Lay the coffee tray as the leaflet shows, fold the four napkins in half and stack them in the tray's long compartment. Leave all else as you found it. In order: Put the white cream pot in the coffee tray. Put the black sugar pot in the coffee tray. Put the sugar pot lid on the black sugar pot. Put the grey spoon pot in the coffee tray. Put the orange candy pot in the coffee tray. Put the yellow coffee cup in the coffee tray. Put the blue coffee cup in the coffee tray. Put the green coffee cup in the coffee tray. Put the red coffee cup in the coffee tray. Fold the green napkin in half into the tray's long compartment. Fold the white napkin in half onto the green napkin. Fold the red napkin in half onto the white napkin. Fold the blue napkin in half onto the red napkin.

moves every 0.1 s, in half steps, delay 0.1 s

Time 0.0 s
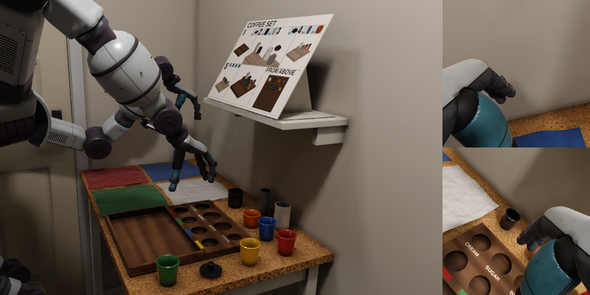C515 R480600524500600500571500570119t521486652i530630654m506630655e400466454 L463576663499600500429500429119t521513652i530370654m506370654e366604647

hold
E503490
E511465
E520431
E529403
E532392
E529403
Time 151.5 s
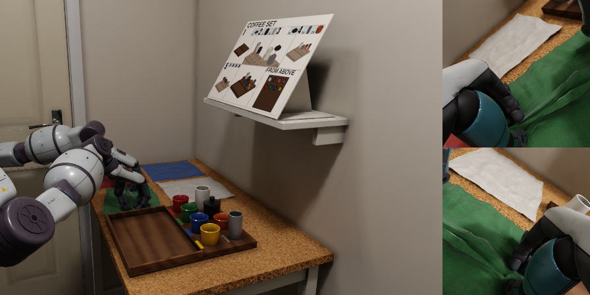C515 R426637555502600501591498541004t523547650i530569652m506574653e395597428 L409637599501600500403501476007t523452650i530430652m506421653e272608592

Rt502515495 Lm501508498
Ri500489496m500494499 Li499513496m501505499
Rt502516494i500488496m500494498 Lt501483493i499514495
Rt502517494i500487496m500492498 Lt501482493m500506498
Ri500486495 Li500515495m500506498
Rt502518494i500486495m500492498 Lt502481493
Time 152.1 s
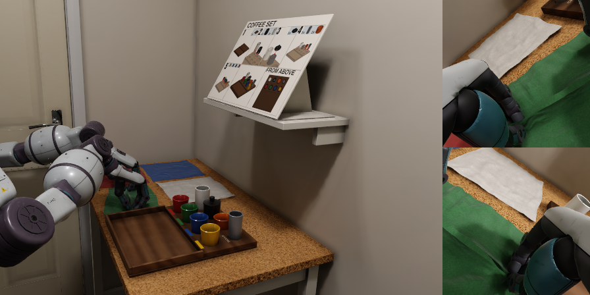C515 R426636555502600501591498541000t522549650i530567653m506569653e395596428 L409637599501600500403501476000t523449650i530430653m506429653e271608592

Rt502519493i499485494m500492497 Lt502480492i500516494m500506498
Ri499484494 Lm500506498
R500508500t503520493m501492497 L499510502i499516494m500506498
R501504498t503520492 L499506502t501479492
R500500500t503521492i499483493m501492497 L499500502t501479491
R500494500m500492497 L499494502t502478491i499517493m501507497
R502486501t503521492 L499486502
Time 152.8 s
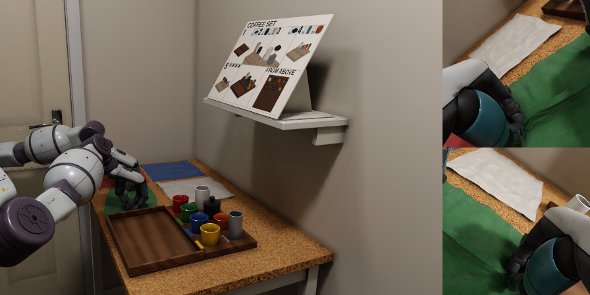C515 R425636555501600501591498541000t521550651i529567654m506566653e395597428 L409637599501600500403501476000t523449651i530430654m506430653e272608593

R503480500t504522492i501482493m500493497 L500482500i500518493
R501478498 L500480500
R500482497t504523491i500481492m501493497 L498482499
R500482500i499482492m501492496 L498480499t501478491
R503480500499498502500 L501478498
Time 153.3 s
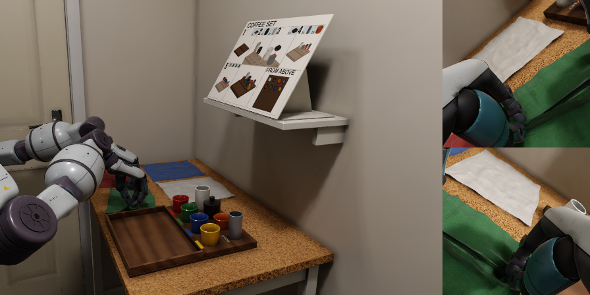C515 R426631555502600501591498541000t521553651i528563653m506564653e397595429 L409632599501600500403501476000t524448651i531430654m507433652e273607594

R506476499 L503476500500498500500m500504499
R508474499499496502500 L504474498500496500500i498519493
R508470499i496485493e520484501 L504470495499496502500
R511464499500496500500 L504462495499496502500t501478490i498519492m500505498
R516460500500494500500 L505458497499494502500i498519492
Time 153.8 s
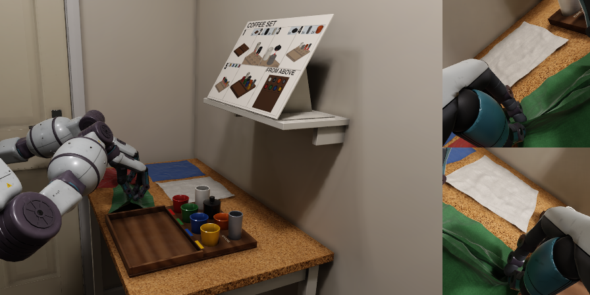C515 R427624555501600501590499543000t521553651i532563653m506564653e401592429 L410625599501600500404501473000t523448651i531431655m506434652e276606595

R513460500499494502500 L505458497500494500500
R514456501499494502500 L505458497502496501500t502477490
R513458500 L503458497502496501500
R513460500500496500500 L505458497500494500500
R511464499500496500500 L505466497
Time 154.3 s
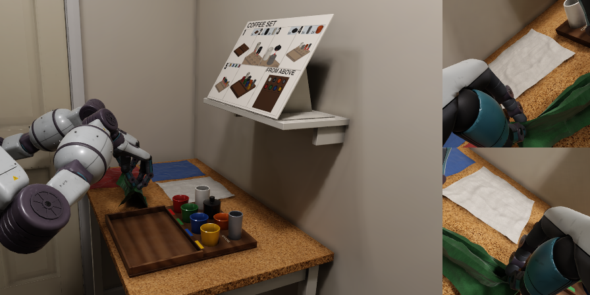C515 R431613555500600500588500547000t521553651i531563654m506564653e405588430 L411614598500600500405501469000t523448651i531431655m506435652e281605596

R511468499500496500500 L505470497499496502500
R508476499499496502500 L504472498
R507480501 L501476498500498500500
R506484499500498500500 L500484500500498500500
R504488501500498500500 L500490500
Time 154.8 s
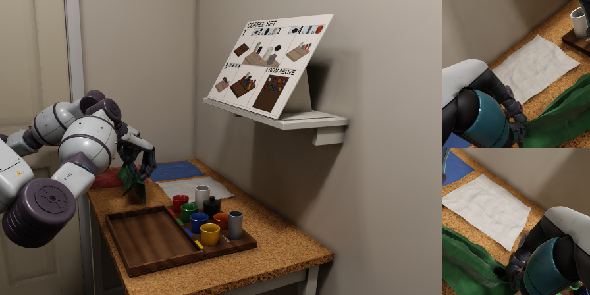C515 R433606555500600500587500549000t521553651i531563654m506564653e407586431 L412606597500600500406500467000t523448651i531431655m506435652e285604596

hold
hold
L500500500
L500500500
hold
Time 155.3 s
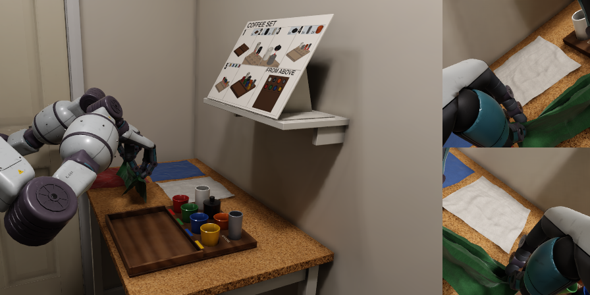C515 R434605555500600500587500550000t521553651i531563654m506564653e408586431 L412605597500600500406500466000t523448651i531431655m506435652e286603596

hold
hold
hold
hold
hold
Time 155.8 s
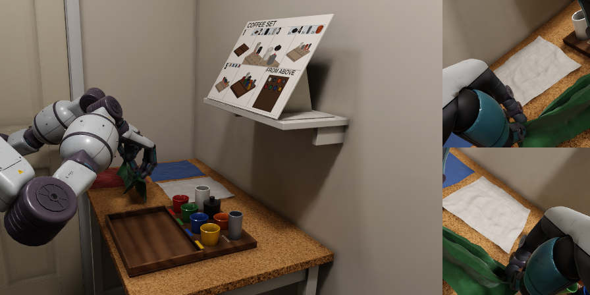C515 R434605555500600500587500550000t521553651i531563654m506564653e408586431 L412605597500600500406500466000t523448651i531431655m506435652e286603596

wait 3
R501498493e505492491 L499498494500498500500
R503496487 L500496487
R504492480500498500500 L502492478
R504492475 L501492473500498500500
R508488468500496500500 L504488467
R510486462 L504488460500496500500
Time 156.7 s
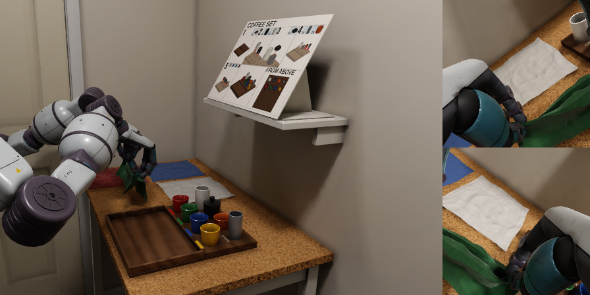C515 R434603551500600500586500551000t521553651i531563654m506564653e409583426 L412604593500600500407500464000t523448651i531431655m506435652e288604594

R510486456500496500500 L506486454
R510488449 L507490447
R514492442 L511492439502498501500
R514498434 L512496435
R515500430e496470422 L514498432
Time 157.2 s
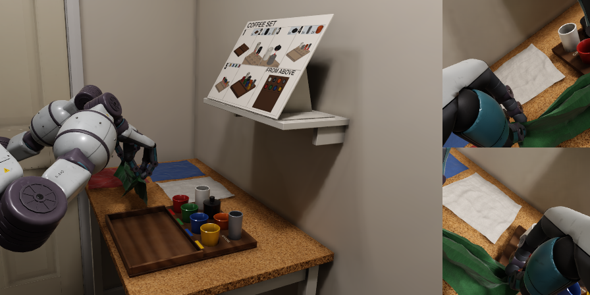C515 R437601540500600500585500553000t521553651i531563654m506564653e408580415 L414601582500600500407500463000t523448651i531431655m506435652e292606589

R514500429 L515500430
R515500430 L514502429
R515500430 L515500430e525496492
R514500429 L514500429e527486511
R514500429 L514500432e530478524
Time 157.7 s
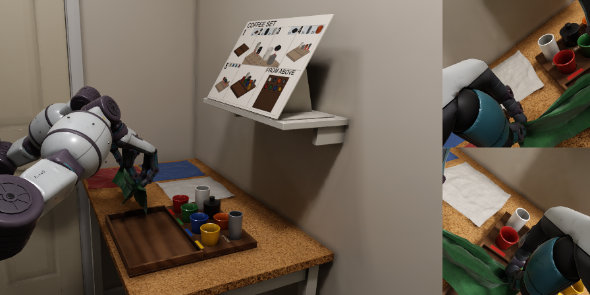C515 R441600521500600500585500553000t521553651i531563654m506564653e406570392 L418601563500600501407500462000t523448651i531431655m506435652e301606584

R515502430 L514502432e530480517
R515500430 L515498430e536476516
R515500430 L517498429e539468521
R514502429 L515500430e541464525
R515500430 L514500432e542476506
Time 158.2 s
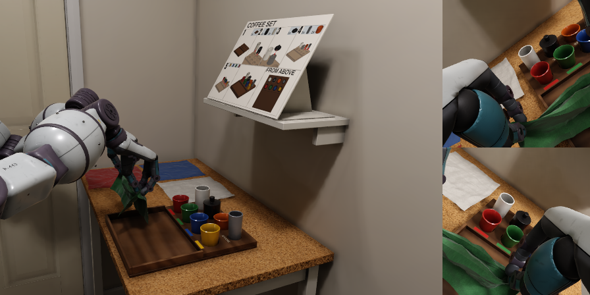C515 R444601504500600500585500553000t521553651i531563654m506564653e401557374 L421601545500600501407500462000t523448651i531431655m506435652e310599588

R514500429 L513502430497502500500e536494478
R515500430 L513502430e534506461
R513500433 L513500433e531506458
R505506440 L506506438e524506460
R498510445 L498510445e515508466
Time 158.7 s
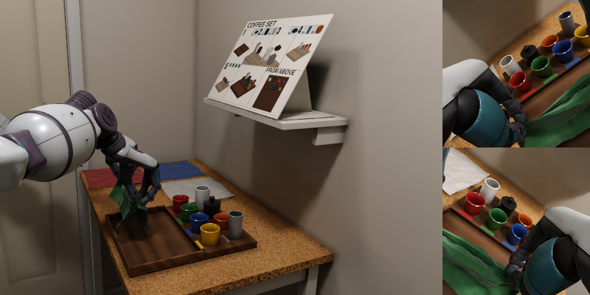C515 R447601486500600500585500553000t521553651i531563654m506564653e397538359 L424602528500600500407500463000t523448651i531431655m506435652e318599581

R492512452 L491512454e504508473
R489514460 L487514462e500510477
R488512470 L490512468
R490512474 L491512472
R494508479 L495508481
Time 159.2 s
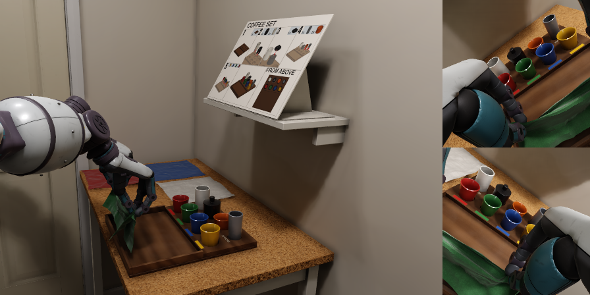C515 R445604476500600500585500553000t521553651i531563654m506564653e394522352 L422605518500600500407500463000t523448651i531431655m506435652e319601575

R497506485 L496504486
R498504493
L497502497
hold
hold
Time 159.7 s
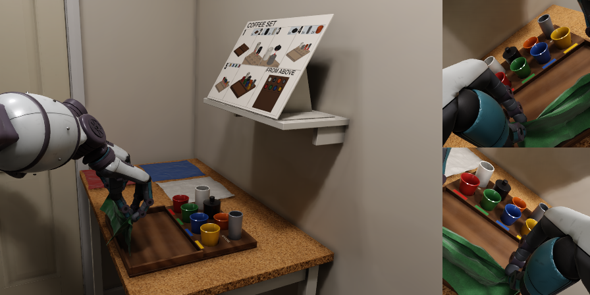C515 R445605474500600500585500553000t521553651i531563654m506564653e394518352 L422605515500600500407500463000t523448651i531431655m506435652e319602574

hold
hold
hold
hold
hold
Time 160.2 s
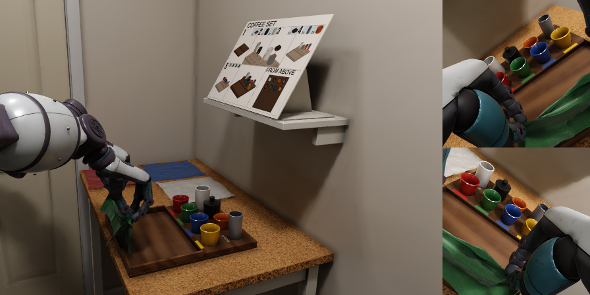C515 R445605474500600500585500553000t521553651i531563654m506564653e394519352 L421605515500600500407500463000t523448651i531431655m506435652e319602574

hold
hold
hold
R500506500 L502506501
R501512498 L502512501
R503520500 L503520503
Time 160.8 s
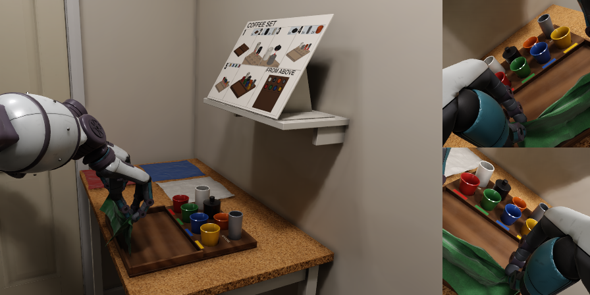C515 R445606474500600500585500553000t521553651i531563654m506564653e394519352 L422607515500600500407500463000t523448651i531431655m506435652e318602574

R506522502 L506522502
R509526505 L509526505
R515526507 L515526507
R518526509 L518524509
R521522512 L520522511
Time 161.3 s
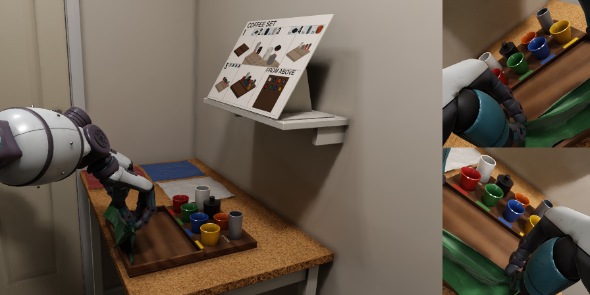C515 R447612475500600500585500553000t521553651i531563654m506564653e394528353 L424613517500600500407500463000t523448651i531431655m506435652e317603574

R521522512 L521522512
R522522510 L521522512e502496507
R522522510 L522522510e505494507
R521520512 L522520510
R521520512 L524520512
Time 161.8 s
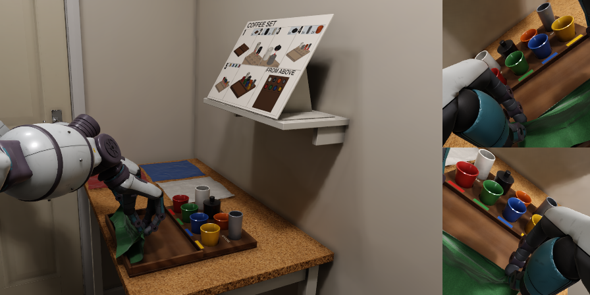C515 R453617478500600500585500553000t521553651i531563654m506564653e394538357 L430618519500600500407500463000t523448651i531431655m506435652e317602575

R522520510 L523520513
R524520512 L523520513
R524520512 L521520512
R520516511 L520516511
R517514508 L517514508
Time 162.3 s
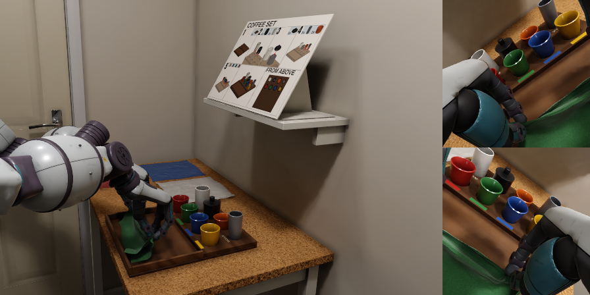C515 R458622481500600500585500553000t521553651i531563654m506564653e394546361 L435623522500600500407500463000t523448651i531431655m506435652e318601575

R512512507 L513510506
R511510506 L509508505
L505504504
hold
L502500501
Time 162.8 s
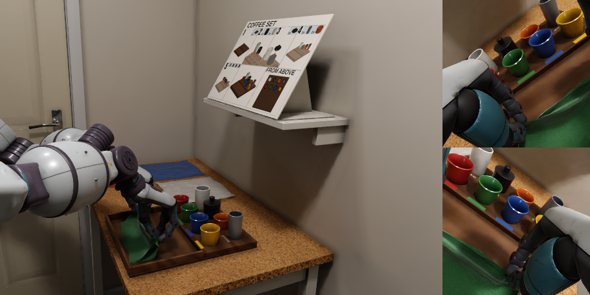C515 R461624482500600500585500553000t521553651i531563654m506564653e395549362 L438625523500600500407500463000t523448651i531431655m506435652e319601574

hold
hold
R504504501 L503504503500498500500
R509506505500498500500 L507506503
R513510506 L511510506
R517512508 L515512507
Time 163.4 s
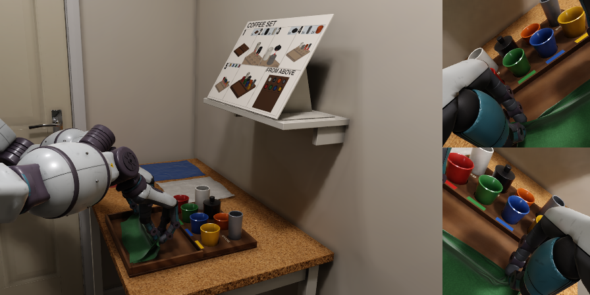C515 R462625482500600500585500553000t521553651i531563654m506564653e395550363 L439626524500600500407500462000t523448651i531431655m506435652e319601574

R518516509 L515516510
R520516511500498500500 L518516509500498500500
R522514510 L518514509
R520514511 L518514509e509494502
R520516511 L518514509500498500500e507494503
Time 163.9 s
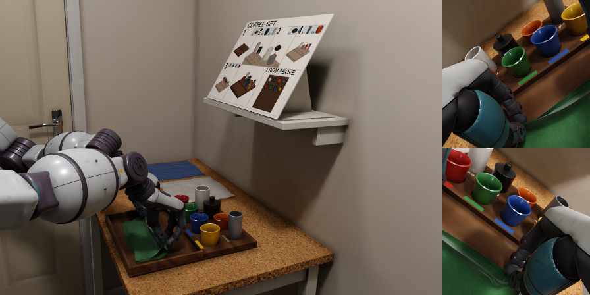C515 R467629485500600500584500554000t521553651i531563654m506564653e396555368 L443630526500600500408500461000t523448651i531431655m506435652e321600574

R520514511501498498500 L518512509
R520514511 L518512509
R521514509500498500500 L518514509
R521510509 L517514508501498498500
R518510509i498484493 L515512507
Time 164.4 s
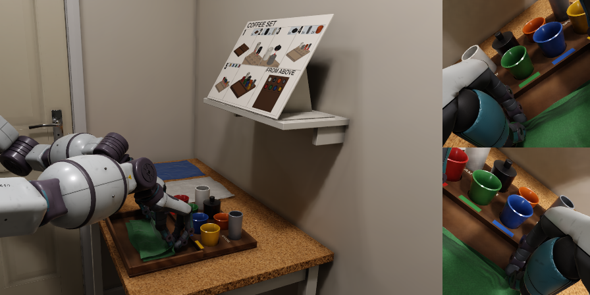C515 R472632488500600500583500555000t521553651i531563653m506564653e397559372 L448633529500600500408500460000t523448651i531431655m506435652e323599573

R514512508498498499500 L512508507498498499500
R512510504 L511506506
Rt504521491m501491496
R503504500i498484492
hold
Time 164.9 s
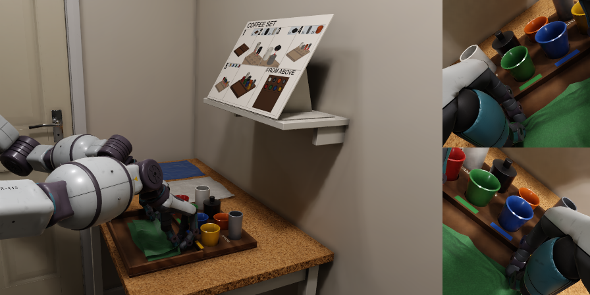C515 R474633489500600500583500556000t520552651i529563654m506565654e398561374 L450634530500600499409500459000t523448651i532431655m506435652e324599572

Rt504522491
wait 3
Rt505520492i503484493m501493496 Lt501480492i498517493m500503499
Rt504508497i503493497m500499498 Lt500492497i498509496m500498501
Rt502495501i503505500m500507500 Lt498505501i498499499m500493502
Rt502490502i502510501m500509500 Lt498510502i499495500m500491503
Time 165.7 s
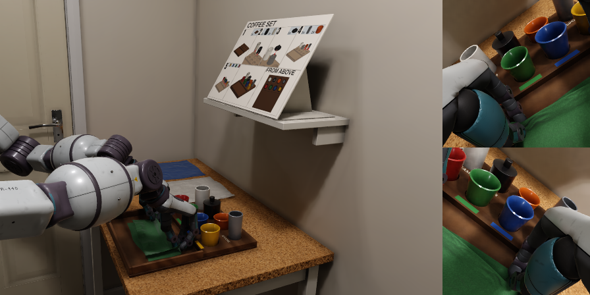C515 R474634489500600500583500556000t520551651i528565653m505567654e398561374 L450634530500600499409500459000t523448651i530430655m506432653e324599572

Rt502489503i501511501m500508501 Lt498512502i499495500m500492502
Ri502507501 Lm500496501
Rt500497500 Lt500503500i500499500m500499500
Ri501500500m501500500
Rt500498500i500502500m500502500 Lt501502500i500497500m500497500
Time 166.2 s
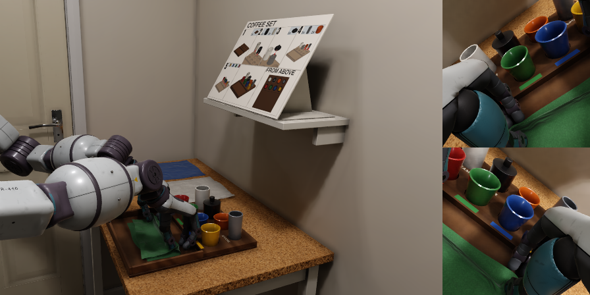C515 R474634489500600500583500556013t521541653i530575654m506575655e398561374 L450634530500600500409500459014t521459653i530425655m506425655e324599573

Rt500495500i500505500m500505500 Lt500505500i500494500m500494500
Rt500495500i500505500 Li500495500m500495500
Rm500504500
Rm500503500
hold
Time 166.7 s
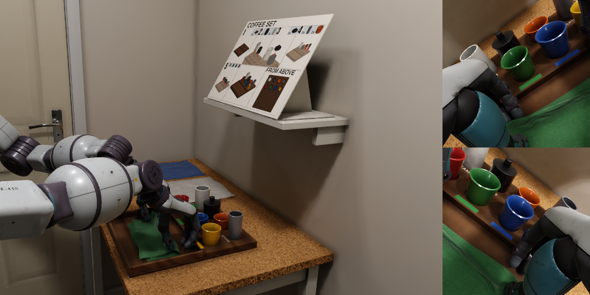C515 R474634489500600500583500556023t521536653i530580654m506580654e398561374 L450634530500600500409500459024t521464653i530420655m506420655e324599573

hold
hold
L500500500501500498500
L500500500504500495500
L498502499505500494500
L497502500503500493500
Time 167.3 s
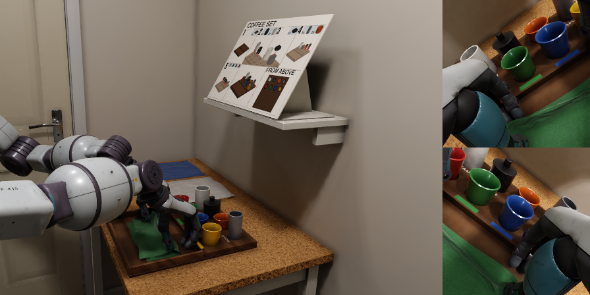C515 R474634489500600500583500556024t521536653i530580654m506581654e398561374 L450634530502600501409502459024t521464653i530420655m506420655e323600573

Rm500499500 L497502500503500493500
L497502500505500491500
L500502497505500491500
L500502497505500491500
L498502499503500493500
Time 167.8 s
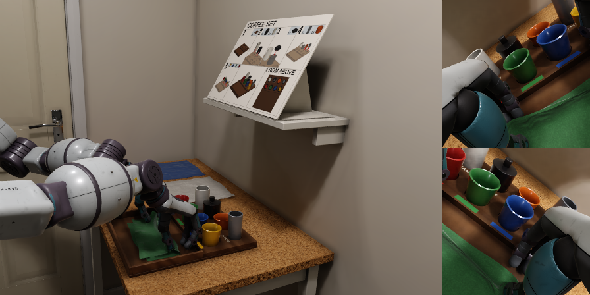C515 R474634489500600500583500556023t521536653i530580654m506580654e398561374 L450634530509599505409510460024t521464653i530420655m506420655e320601573

L500504500504500495500t501500501
L500504500
hold
hold
L502506501t502501500
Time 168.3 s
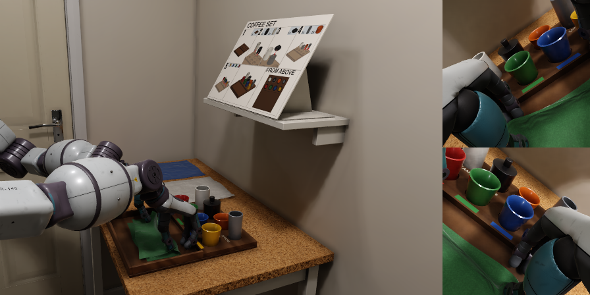C515 R474634489500600500583500556023t521536653i530580654m506580654e398561374 L449634530512599506409513460024t521464653i530420655m506420655e319601573

hold
L500506500t502504500i500497500m500497500
L498504499t502505500
L496504499
L494502498t502509500i500496500m500497500
L493502497i500497500
L494502495t500511501i500495500m500495500
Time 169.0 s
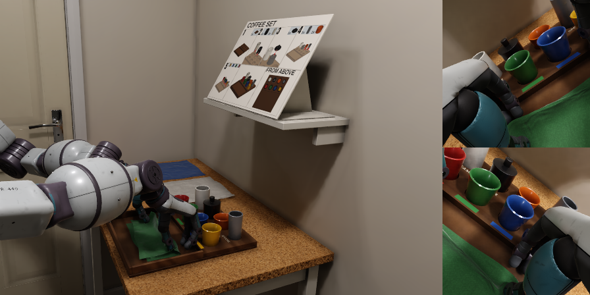C515 R474634489500600500583500556023t521536653i530580654m506580654e398561374 L449634529512599506409514460034t523469653i530415655m506415655e319602573

L494502498t499507501i500498500m500497500e498500506
L494502498t499509501i500495500m500495500e498498506
Lt499508500m500496500
Lt499508500
L497504500
